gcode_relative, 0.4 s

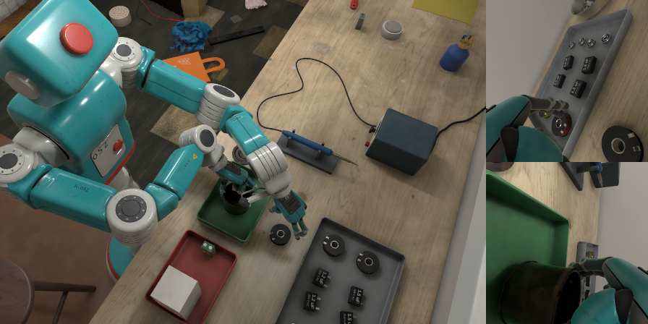R 367 68 935, 25 -43 -87, 87 50 0, 53, tips 10 0 83, 16 63 83, 4 64 83, -6 26 38, -14 26 34. L 495 47 971, 0 0 -100, -96 29 0, 63, tips 10 8 81, 16 -69 82, 4 -70 83, -7 -26 44, -14 -25 40. Camera 524 -242 1704, -21 44 -87, 88 47 3

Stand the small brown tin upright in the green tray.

T1 G91 G1 X0.0 Y0.2 Z-8.7 A0.0 B0.0 C0.0 S38.5
